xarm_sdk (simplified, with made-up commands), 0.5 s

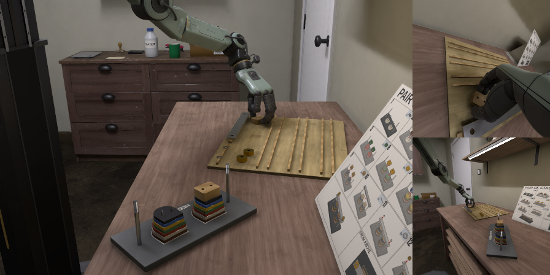R 539 387 31, 0 0 -100, 76 -64 0, 43, tips 20 25 149, 31 87 150, 9 87 150, -13 48 80. Base. Camera 737 -925 452, -27 90 -35, 96 28 -2
arm.set_servo_cartesian([539.0, 387.4, 30.9, 179.9, 0.2, 49.9])
arm.set_gripper_position(319)
arm.move_thumb(19.7, 24.9, 148.8)
arm.move_index(30.9, 87.1, 150.2)
arm.move_middle(8.7, 87.3, 150.2)
arm.move_ring(-13.2, 48.3, 79.8)
base.move(0.0, 0.0, 0.0)

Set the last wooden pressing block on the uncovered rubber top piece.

arm.set_servo_cartesian([539.3, 387.8, 31.6, 179.8, 0.1, 49.9])
arm.set_gripper_position(239)
arm.move_thumb(19.7, 29.4, 148.8)
arm.move_index(30.9, 80.7, 150.2)
arm.move_middle(7.7, 81.3, 150.2)
arm.move_ring(-13.3, 48.3, 79.9)
